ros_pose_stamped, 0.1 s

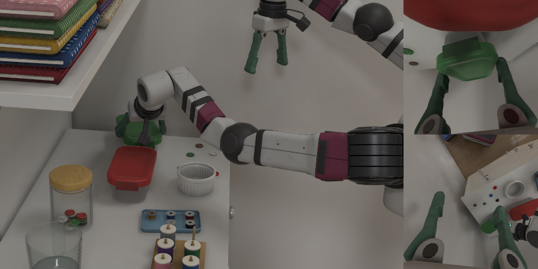R 527 6 260, 0 0 -100, 0 100 0, 100. L 723 231 74, 58 -28 -76, 44 90 0, 97. Camera -426 1116 734, 66 -63 -42, -67 -74 6
right_pose: {position: {x: 0.5270, y: 0.0057, z: 0.2603}, orientation: {x: 0.000, y: -1.000, z: 0.000, w: 0.000}}
right_gripper: {position: 0.1000}
left_pose: {position: {x: 0.7228, y: 0.2309, z: 0.0742}, orientation: {x: 0.210, y: 0.916, z: -0.077, w: 0.334}}
left_gripper: {position: 0.0969}

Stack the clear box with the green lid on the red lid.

right_pose: {position: {x: 0.5269, y: 0.0055, z: 0.2604}, orientation: {x: 0.000, y: -1.000, z: 0.000, w: 0.000}}
left_pose: {position: {x: 0.7222, y: 0.2305, z: 0.0860}, orientation: {x: 0.214, y: 0.915, z: -0.078, w: 0.334}}
left_gripper: {position: 0.0840}
